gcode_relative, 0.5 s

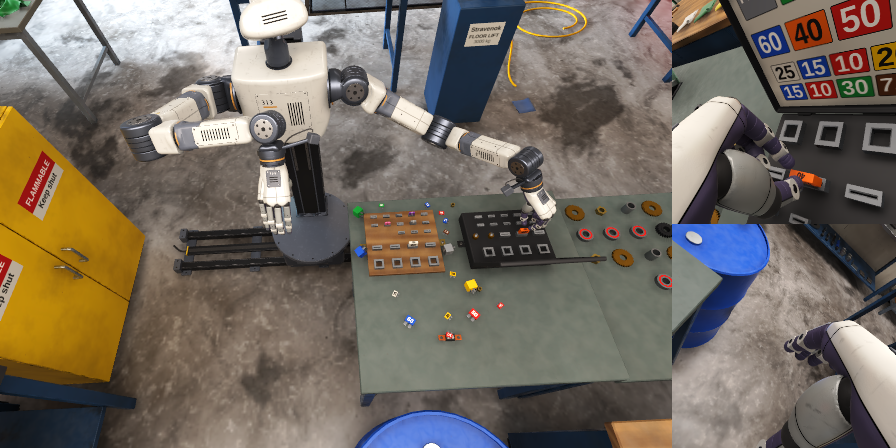R 521 19 1220, 0 0 -100, 100 0 0, 96, tips 15 -12 123, 21 106 124, 4 106 125, -13 107 122, -28 104 102. L 481 751 991, 6 1 -100, -78 -62 -5, 1, tips 15 -34 124, 16 -57 126, 6 -44 74, -10 -40 66, -21 -39 60. Base. Camera 1036 154 2019, -50 -1 -86, 5 100 -4

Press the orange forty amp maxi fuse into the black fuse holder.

T2 G91 G1 X0.4 Y1.4 Z6.8 A-0.6 B2.3 C35.3 S0.1
T2 M100 (thumb) -0.3 -0.9 0.6
T2 M100 (index) 0.2 -1.0 -0.1
T2 M100 (middle) -0.4 -0.6 0.7
T2 M100 (ring) -0.9 0.1 -0.4
T2 M100 (little) -0.2 1.0 -0.1
